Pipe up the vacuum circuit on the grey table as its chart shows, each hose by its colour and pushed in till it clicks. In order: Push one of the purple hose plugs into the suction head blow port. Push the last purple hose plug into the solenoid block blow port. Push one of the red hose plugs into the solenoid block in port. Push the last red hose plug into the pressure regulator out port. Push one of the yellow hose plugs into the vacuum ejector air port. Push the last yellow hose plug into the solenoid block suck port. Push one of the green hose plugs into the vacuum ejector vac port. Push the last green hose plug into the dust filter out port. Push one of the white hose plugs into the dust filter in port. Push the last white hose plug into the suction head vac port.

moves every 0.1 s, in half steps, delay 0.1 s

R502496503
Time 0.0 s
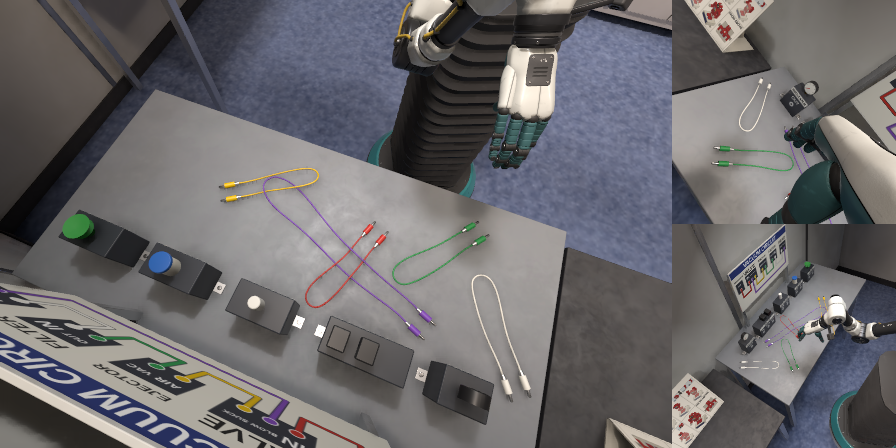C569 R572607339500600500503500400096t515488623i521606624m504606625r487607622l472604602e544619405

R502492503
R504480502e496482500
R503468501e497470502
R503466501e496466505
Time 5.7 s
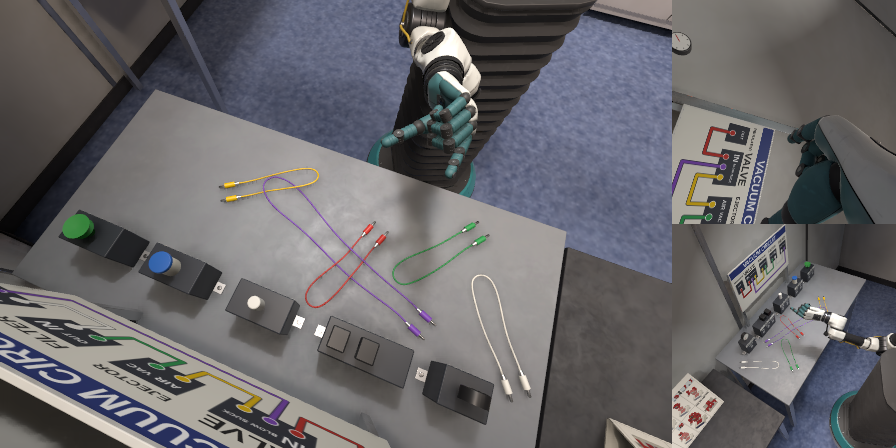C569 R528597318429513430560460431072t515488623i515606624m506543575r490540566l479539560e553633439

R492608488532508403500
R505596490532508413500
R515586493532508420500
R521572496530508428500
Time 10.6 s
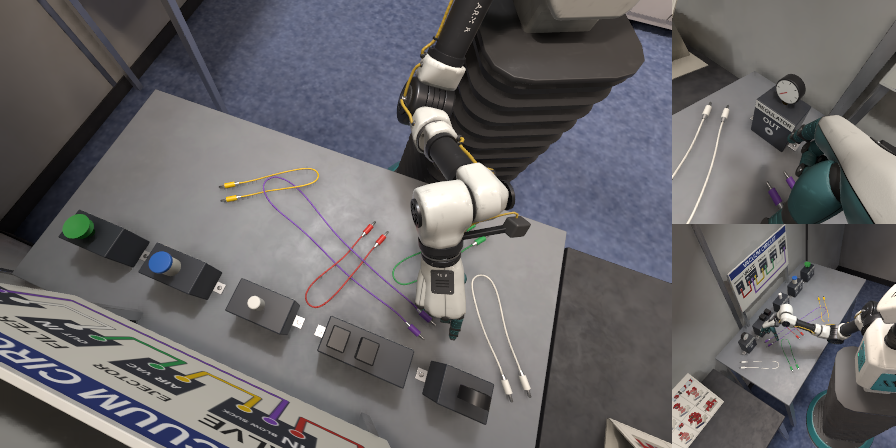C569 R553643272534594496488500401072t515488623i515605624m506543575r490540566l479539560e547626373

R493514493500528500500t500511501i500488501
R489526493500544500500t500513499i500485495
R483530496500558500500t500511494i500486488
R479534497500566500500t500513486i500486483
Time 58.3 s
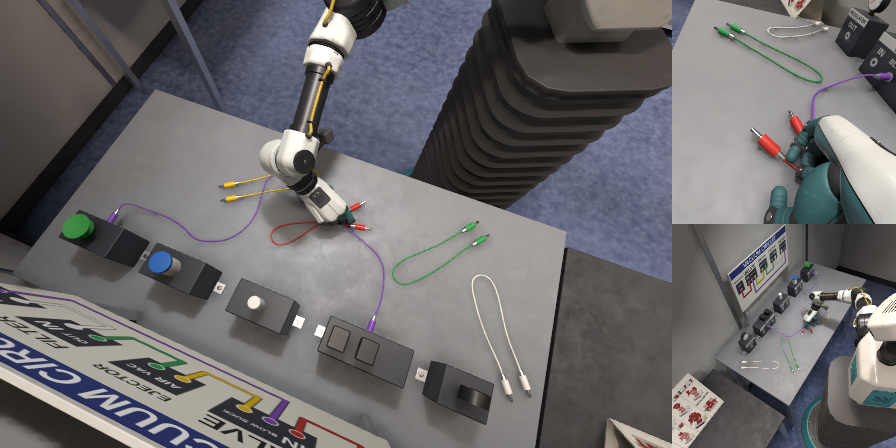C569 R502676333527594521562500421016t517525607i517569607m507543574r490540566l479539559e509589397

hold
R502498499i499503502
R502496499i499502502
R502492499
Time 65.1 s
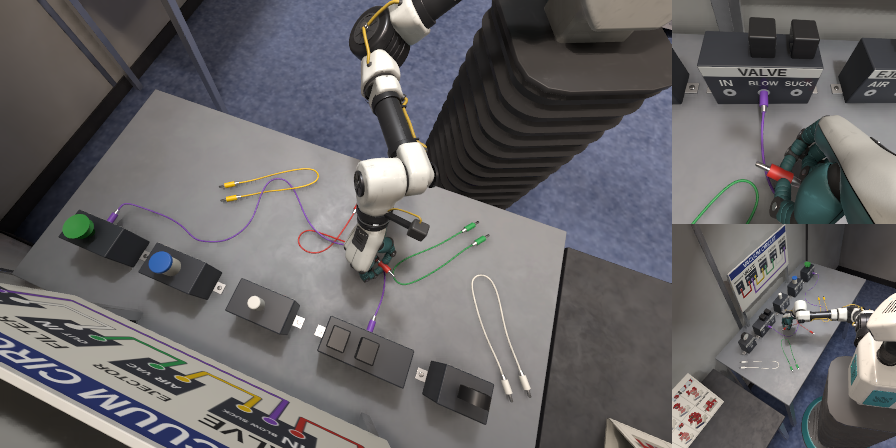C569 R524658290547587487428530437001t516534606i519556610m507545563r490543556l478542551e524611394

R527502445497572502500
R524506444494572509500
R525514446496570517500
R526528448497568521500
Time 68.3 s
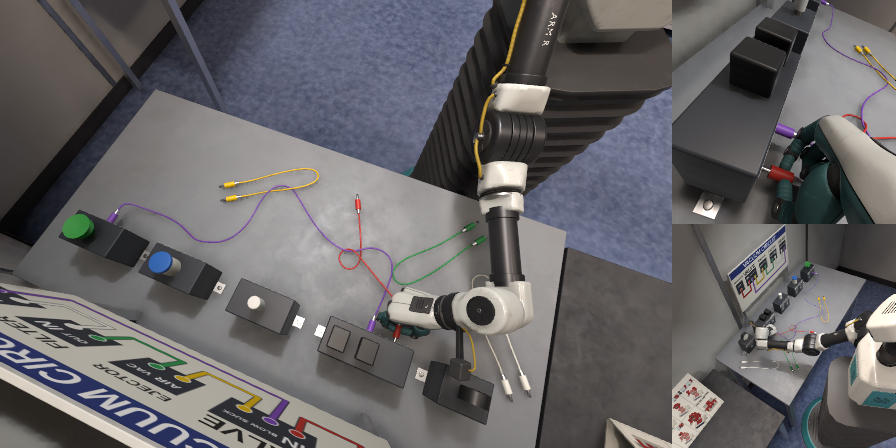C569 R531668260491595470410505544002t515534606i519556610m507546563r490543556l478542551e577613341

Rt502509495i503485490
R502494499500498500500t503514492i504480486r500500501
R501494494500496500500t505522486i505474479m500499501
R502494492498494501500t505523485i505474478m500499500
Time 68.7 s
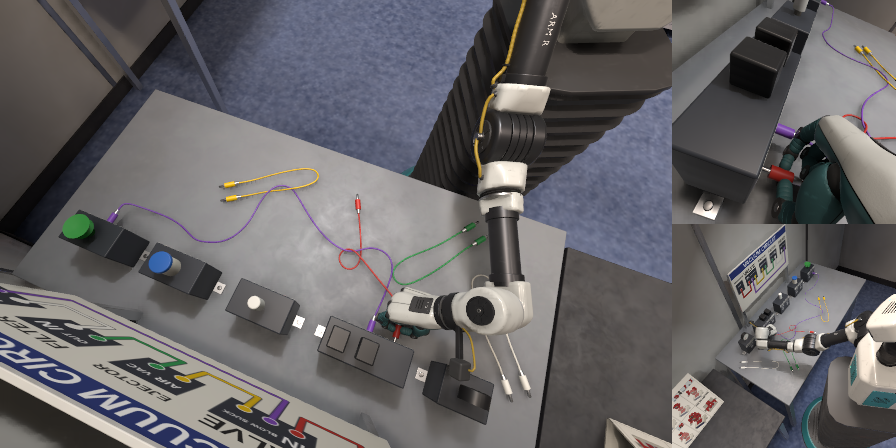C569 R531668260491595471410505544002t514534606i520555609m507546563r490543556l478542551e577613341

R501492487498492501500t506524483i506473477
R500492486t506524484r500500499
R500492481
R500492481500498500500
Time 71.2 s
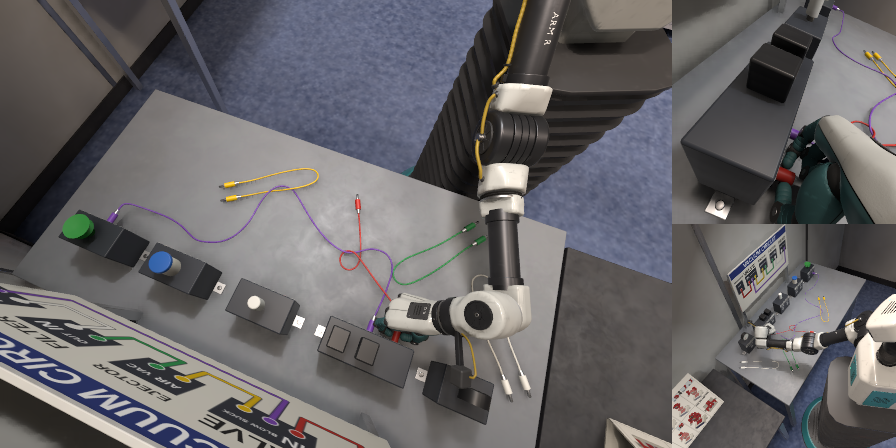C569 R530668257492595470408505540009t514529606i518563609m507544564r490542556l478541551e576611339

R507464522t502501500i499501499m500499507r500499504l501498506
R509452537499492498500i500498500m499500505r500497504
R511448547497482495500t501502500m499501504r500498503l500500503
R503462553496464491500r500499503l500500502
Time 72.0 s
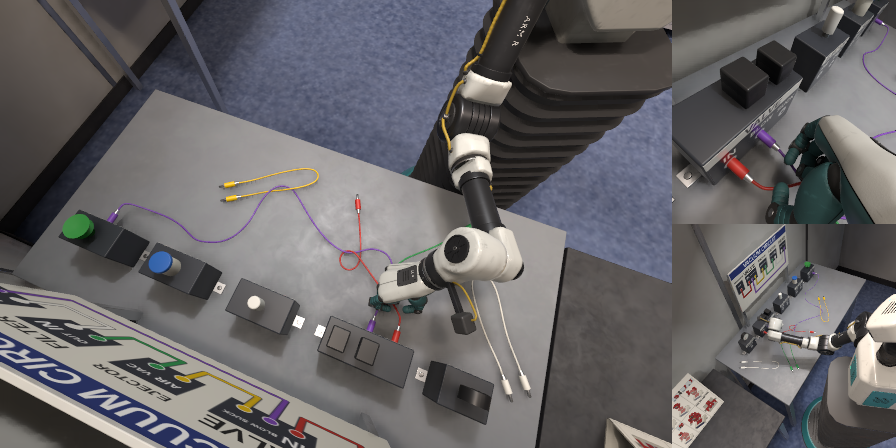C569 R529659270514594469401516503011t517529606i518566608m506544574r490539564l478539559e567625360

R482496542501430483500r500501501
R484494541503430486500r500500501
R485494543504430488500r500500501
R483496544503430491500
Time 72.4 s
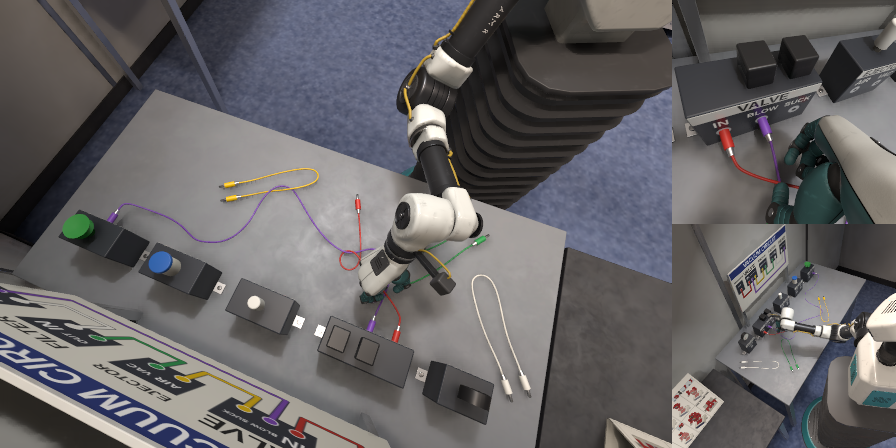C569 R526658278536592483413526458011t517529606i518566608m506544574r490540566l479539560e547624375

R482496542501430494500
R482496542501428497500
R482496542499430498500
R483496544499430498500
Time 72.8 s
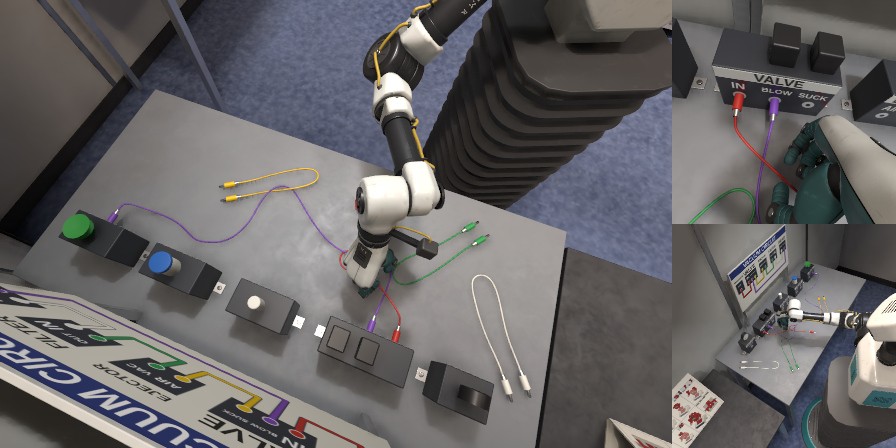C569 R523658287542591503443530424011t517529606i518566608m506544574r490540566l479539560e529614385

R485496543500430500500
R486496545500430500500
R488498544500430500500
R489498545499430498500
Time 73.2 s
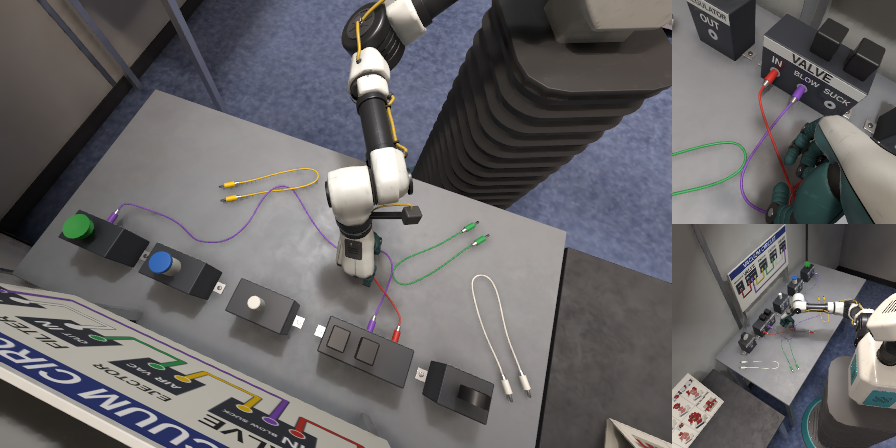C569 R520658297536591522484529406011t517529606i518566608m506544574r490540566l479539560e518603389

R489498545501430497500
R490496547499428498500
R492496548497428499500
R492496548493428497500
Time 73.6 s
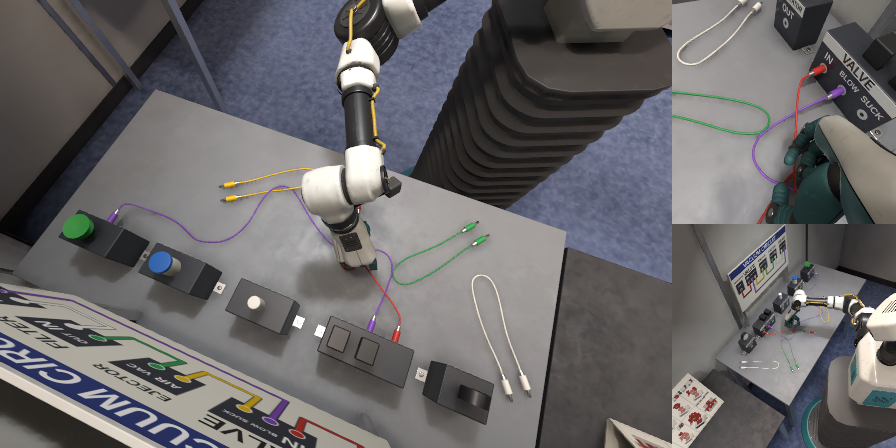C569 R517658306523590536530529409011t517529606i518566608m506544574r490540566l479539560e514597388

R492498548491430494500
R492502550489430490500
R494508549487432487500
R495512551488432484500
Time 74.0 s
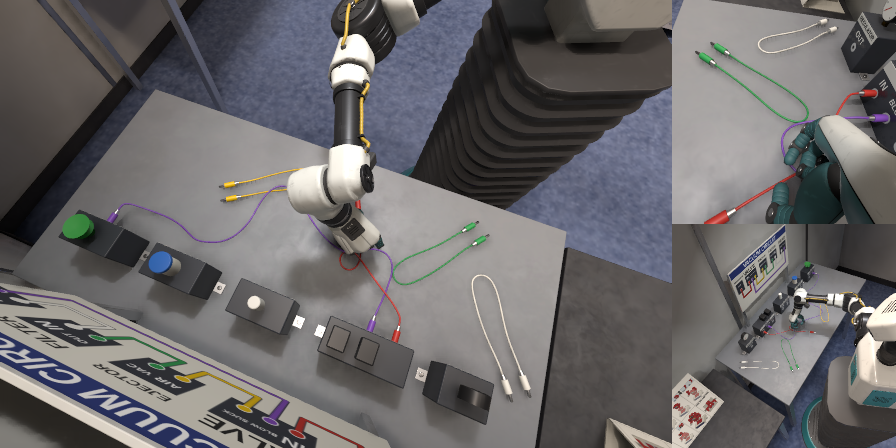C569 R514659315510592538569521431011t517529606i518566608m506544574r490540566l479539560e513595387

R496514550488432481500
R496516545491436482500
R495516541493442481500
R498512534496454483500
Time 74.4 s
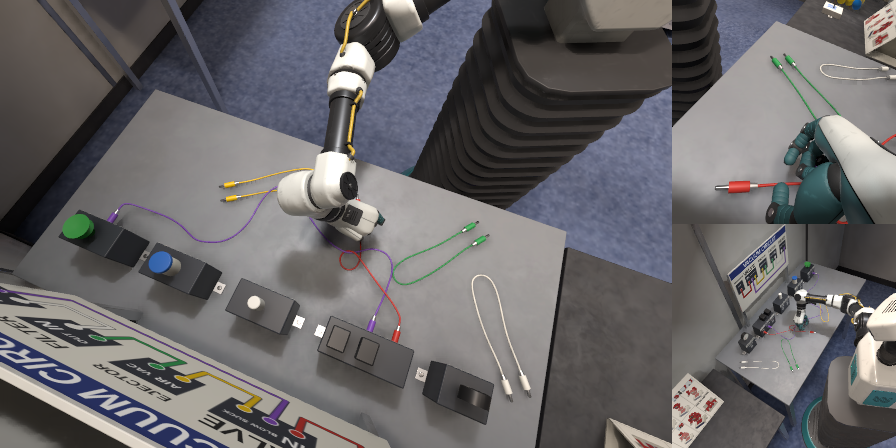C569 R513663324505594534594507466011t517529606i518566608m506544574r490540566l479539560e514597385

R499508524498468489500
R501502513500482496500
hold
R502496503500498500500
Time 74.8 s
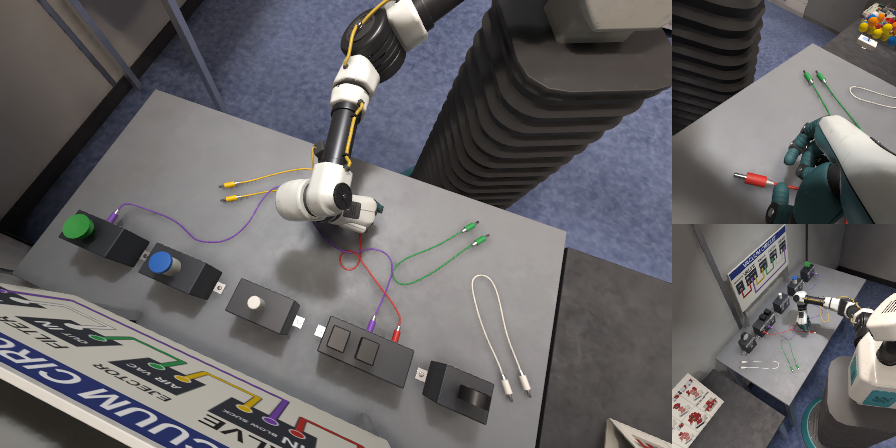C569 R512664328505594534599500485011t517529606i518566608m506544574r490540566l479539560e517600382

hold
hold
R505510511500508500500t500497501i500503500
R505524523500514500500
R506536532500518500500t500497500
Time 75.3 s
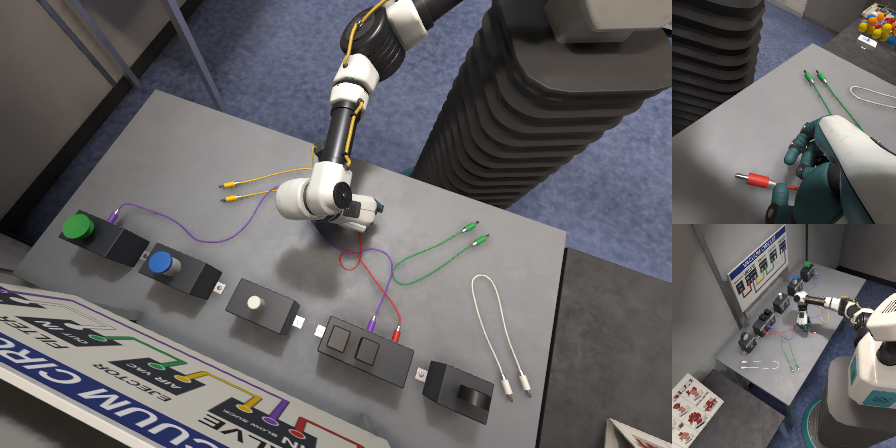C569 R512666330506594534599500483013t517527607i518567608m506544574r490540566l479539560e517600383

R507540529500516500500
R505538518
R504532507500504500500
R504520500
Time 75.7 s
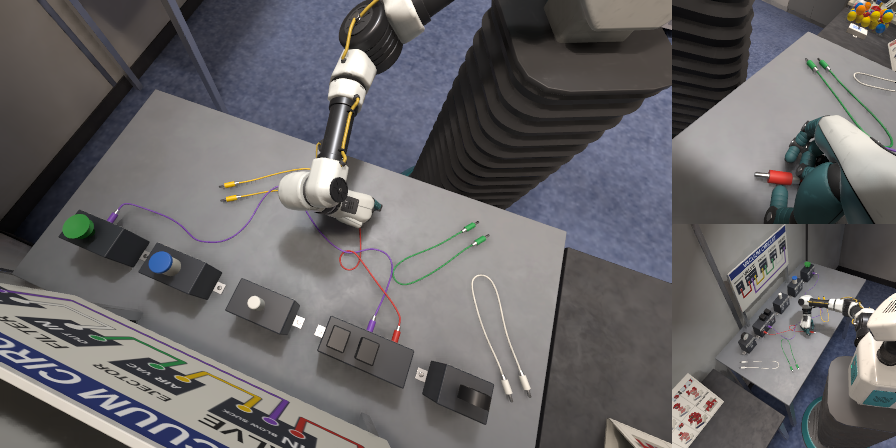C569 R513674334509594533597500474016t517525606i518568608m506544574r490540566l479539560e517601388

R504514500
hold
hold
Ri499500500
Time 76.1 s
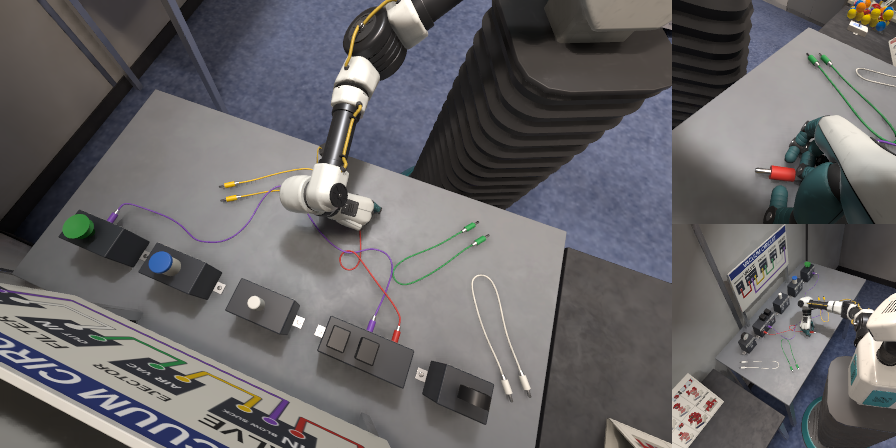C569 R513676334509594533597500474016t517525606i518568608m506544574r490540566l479539560e519603387

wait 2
R503500501t500505500i500495500
hold
Ri501495500
Ri501495500
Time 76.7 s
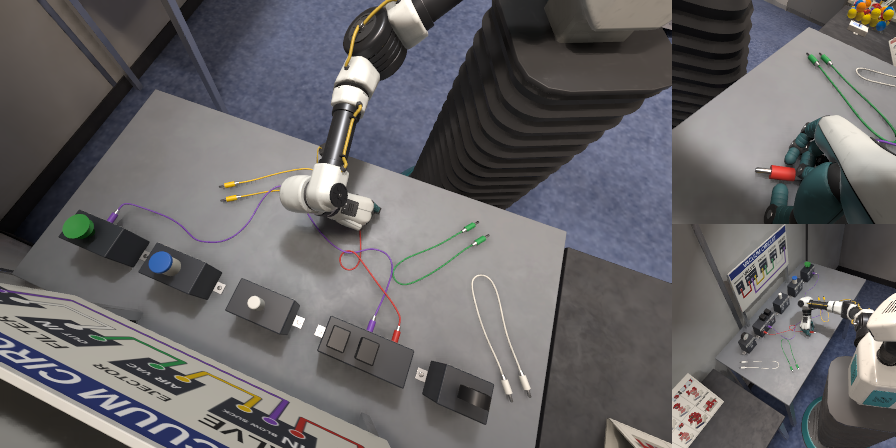C569 R513677334509594533597500474011t518528606i517565608m506544574r490540566l479539560e519603387

Ri501495500
Rt499497501i500495500
Ri500495500
Ri500495501
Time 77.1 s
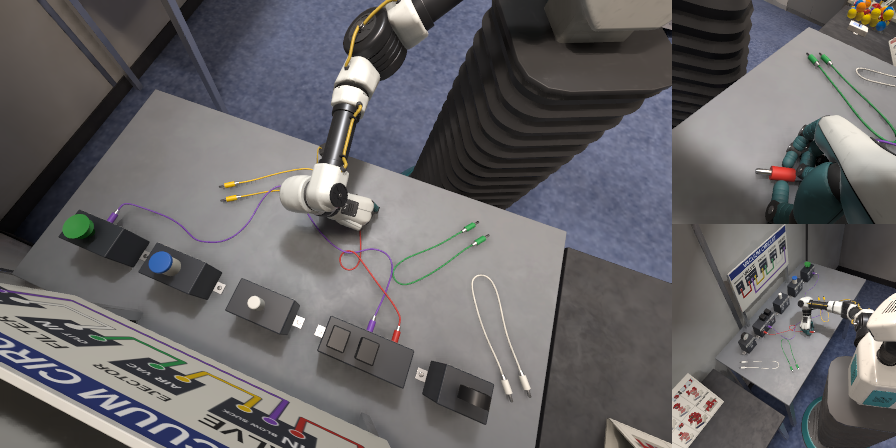C569 R513677334509594533597500474007t518530606i518560608m506544574r490540566l479539560e519603387

hold
Rt500499501i500499500
Rt500505498i501496497m500500499r500500499l500500499
Rt501510496i502492494m500500497r500500497l500500497
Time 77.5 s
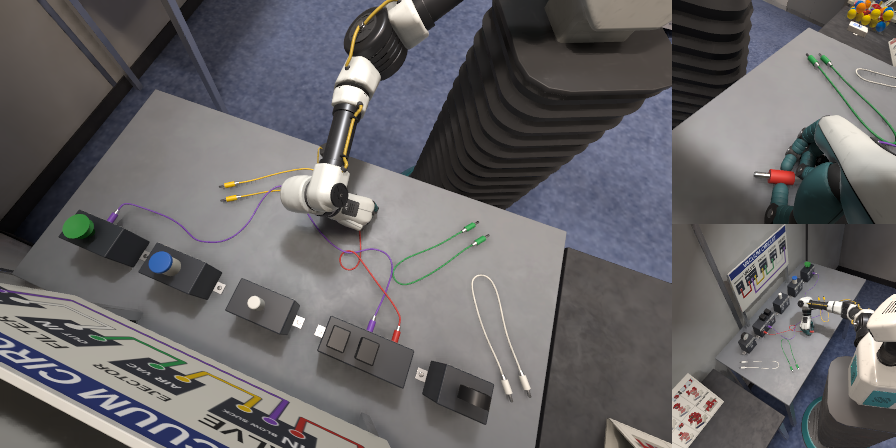C569 R513676334509594533597500474007t518528606i518556608m506544574r490540566l479539560e519603386

Rt501513495i502489493
Rm500500497r500500497
R504492502t500511496i501487494m500500497r500500497l501501498
R503480501m500500497l501501498
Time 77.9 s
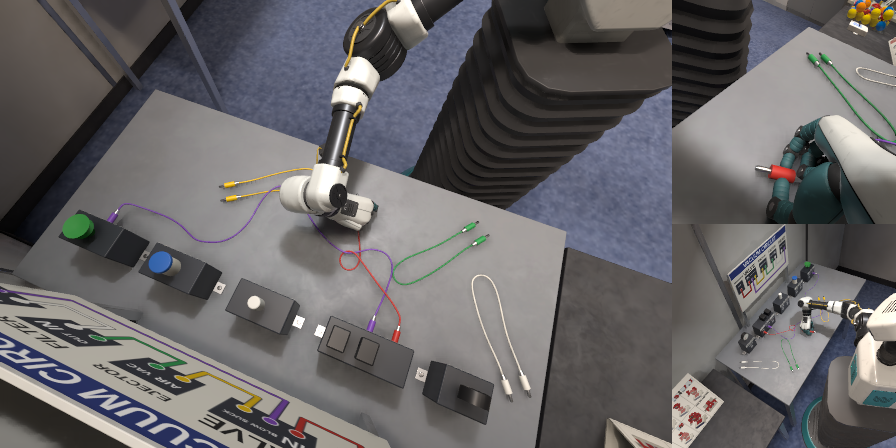C569 R513677334509594533597500474002t519533605i521556607m506544571r490540563l479539557e519603386

R502462499501502502500t500508496i500488494m500500497r500500497l501501498
R504444495502506503500t501504497i499491495m500500497r500500497l500500498
R512436485505520508500t501503498i500493496m501500497l500500498
R524442468510540515500m501500497r500501497l500500498
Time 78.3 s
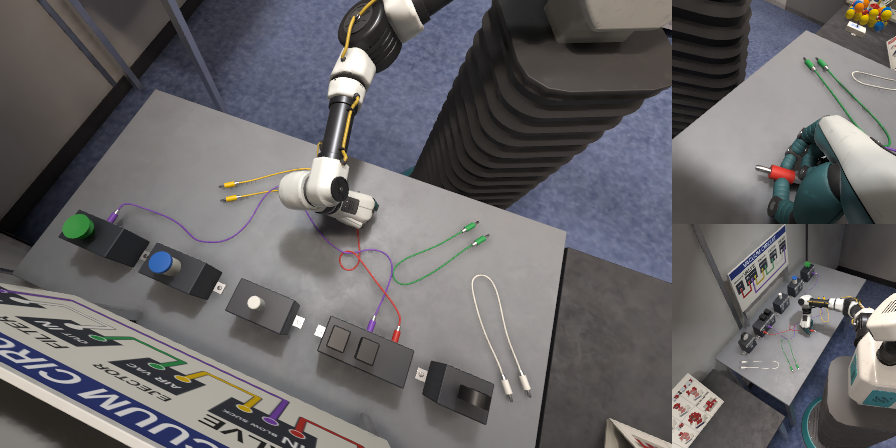C569 R513671334508594533596501473002t518533607i518556609m506544567r490540560l479541554e515599389

R535452454513556520500t499503497m500500497l500501498
R539460446516566521500m500501498
R540464444516568518500t499504497i501491495r500501499l500501499
R540470441518570513500t499506497i501489494r499502499
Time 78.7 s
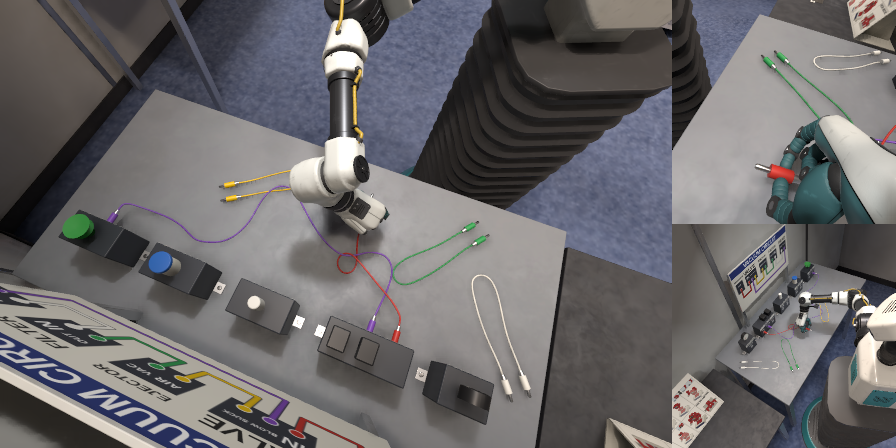C569 R518662326509592538581515444002t519533606i520557609m506544563r490541557l478541552e509590393

R540476441515572509500t499507496i501488493
R541484438513574506500t500508495i502487492
R540490441508574502500t500510494i502486491
R540496441503574498500
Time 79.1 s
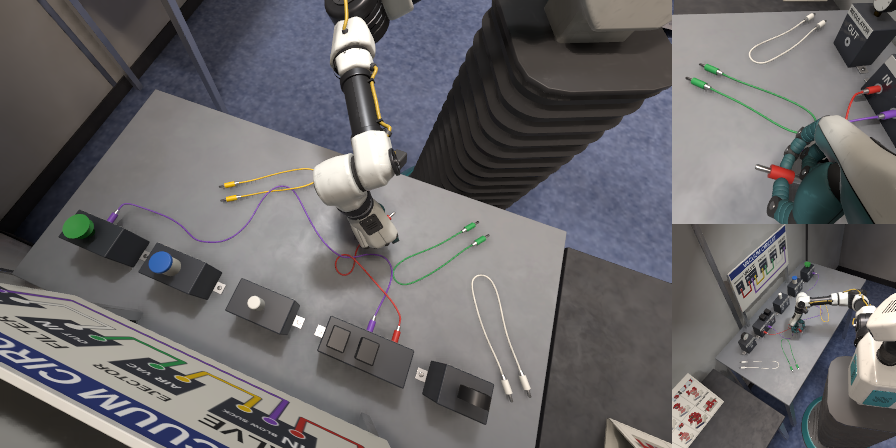C569 R526657315521589541546528416002t519533606i519556609m507545563r490542556l478542551e510591393

R540498441502574496500
R542498440501574497500
R543496437501574497500
R543498437501574497500
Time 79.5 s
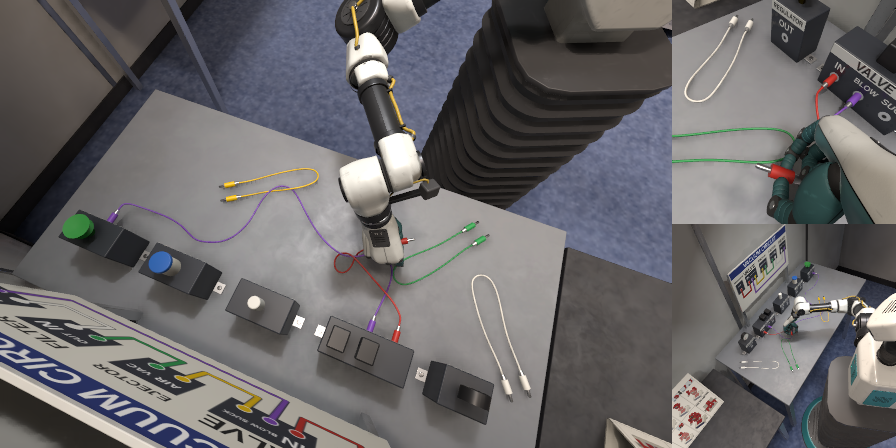C569 R535657303540587528501530405002t519534606i519556609m507545563r490542556l478542551e516600393

R543498437501574497500
R543500437501574497500
R543498437502574496500
R543498437505574492500
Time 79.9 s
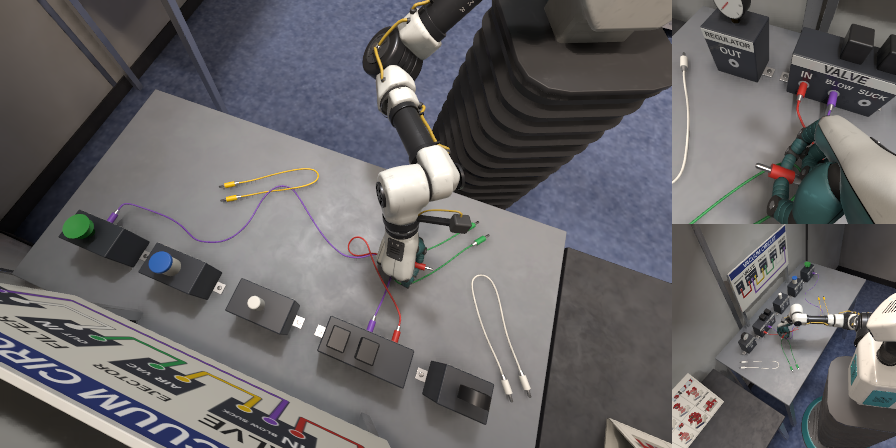C569 R543657290550586505456531416002t519534606i519556609m507545563r490542556l478542551e532617389

R543500437506574491500
R543502437506572491500
R543508437505572490500
R542514435502572489500
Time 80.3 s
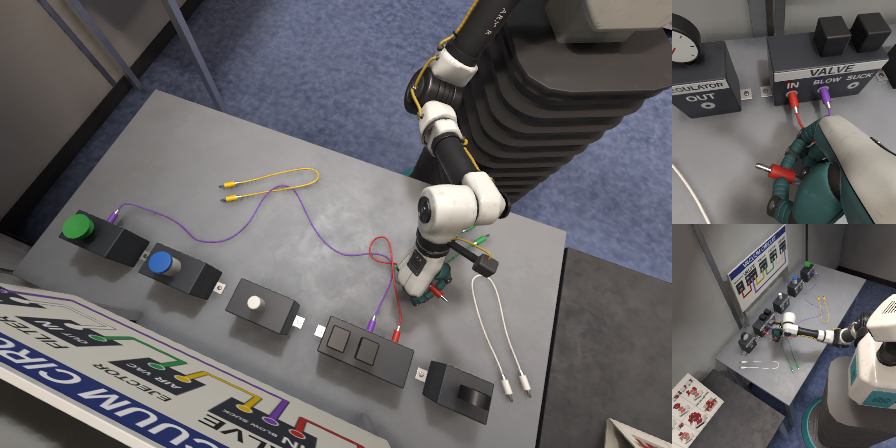C569 R551657277552584482423536447002t519534606i519556609m507545563r490542556l478542551e555628377

R543524434502572489500
R544532436501572490500
R543538437498570489500
R539540442496566491500
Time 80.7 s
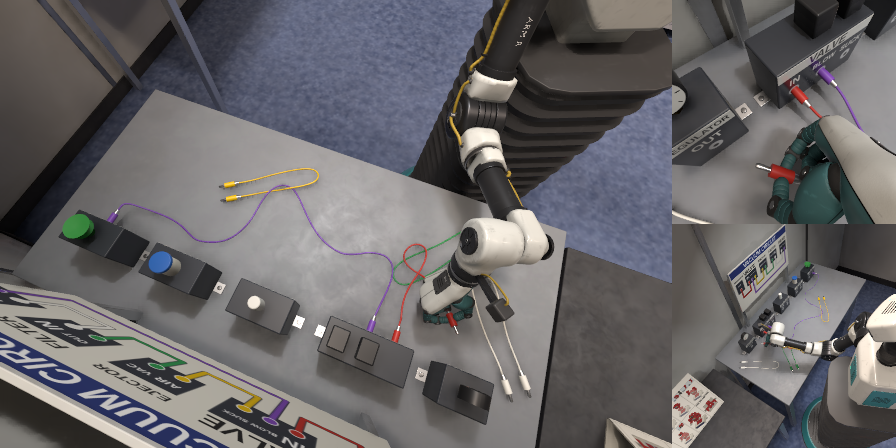C569 R559661263544580460411544489002t519534606i519556609m507545563r490542556l478542551e575628364

R531534452497556492500
R523522466497542495500
R514510481498524497500
R509504492t499505497i502489493m500501499r500501499l500500499
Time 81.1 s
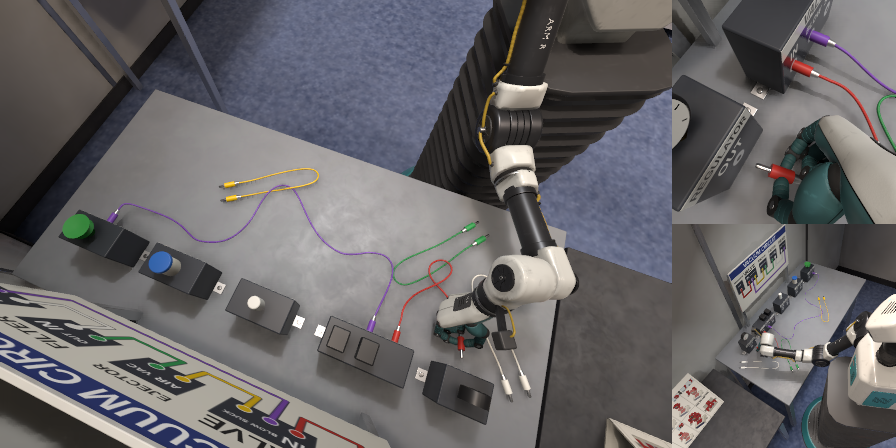C569 R564668252530577444415549521002t519534606i519556609m507545563r490542556l478542551e586623354

R503500501500504500500t498502498i501492495
hold
Rt499502498
R503496501502500499500
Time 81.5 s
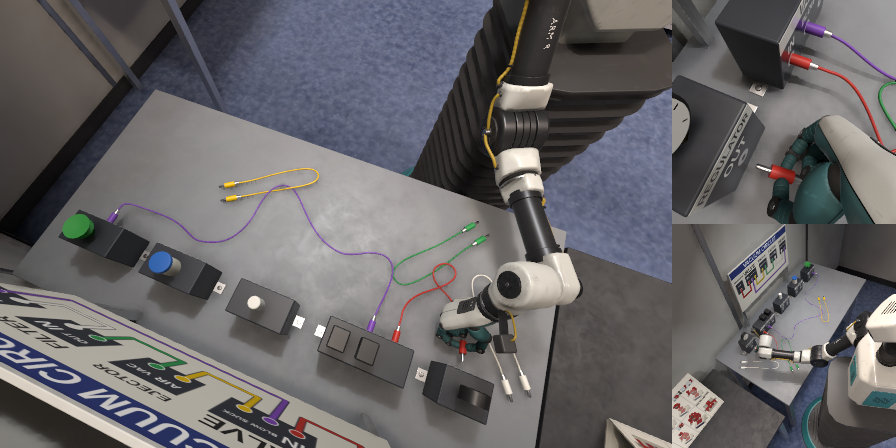C569 R565669251528577442417549525003t518533606i518557609m507546562r490543555l478542550e587622352

R501494497509502496500
R497492492519506493500
R495490489526508488500
R496490491526508488500
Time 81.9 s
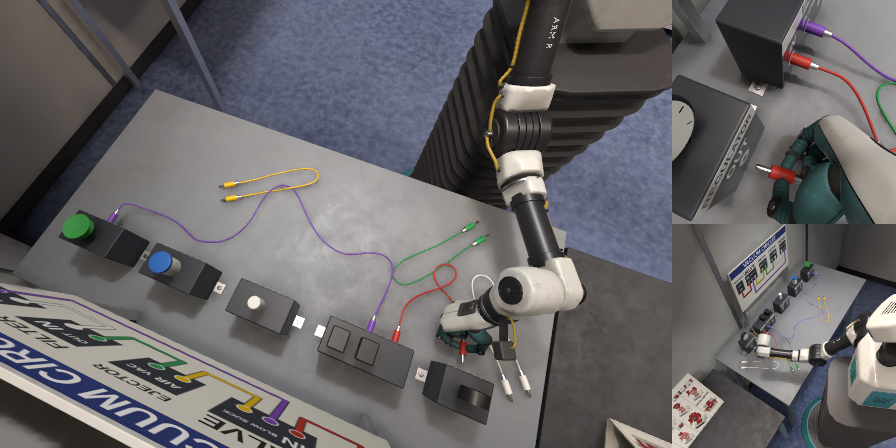C569 R565669251529579446418550530003t518533606i518556609m507546562r490543555l478542550e586620348

R497492492516506492500t499503498i502491495
R498494494t499502498i502492495
R500496496502500499500
R500496496
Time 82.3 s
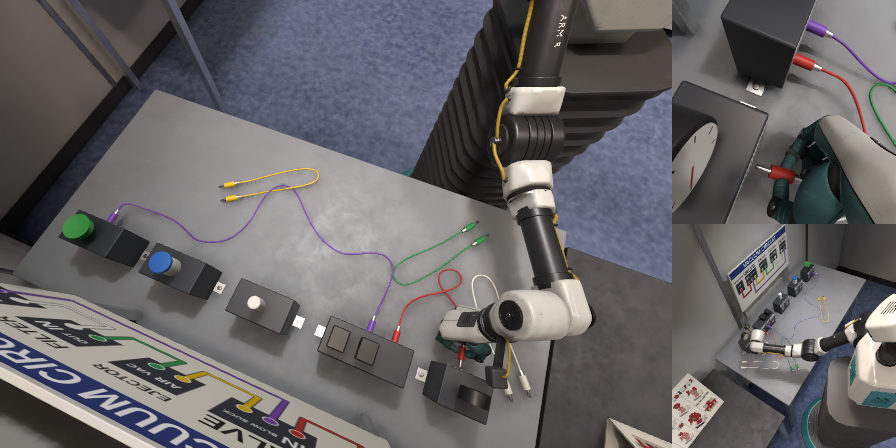C569 R564668249531584455423550539003t518533606i519556609m507546562r490543555l478542550e585613340

R498496494
R497496495
R497496495
R497494492t500503498i501491495
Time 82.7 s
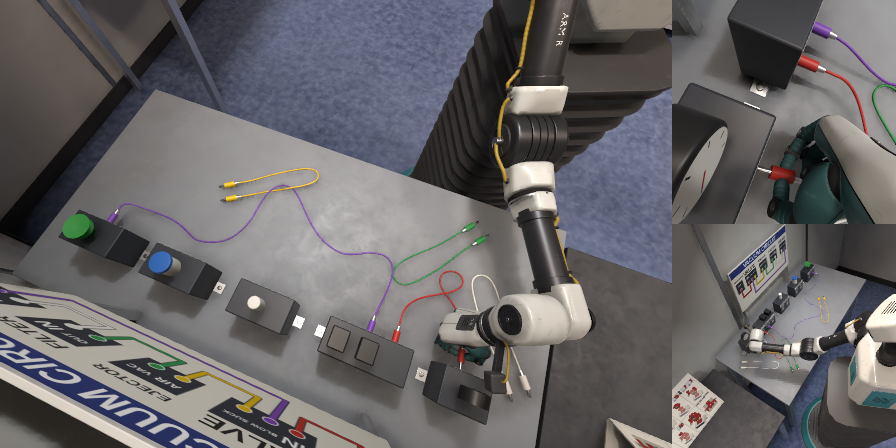C569 R564669248532584455423550539003t518533606i519556608m507546562r490543555l478542550e584611339

Rt500505497i501490494
Rt501506497i502489494
R502494499t501507496i503488493
Rt501508495i502487491
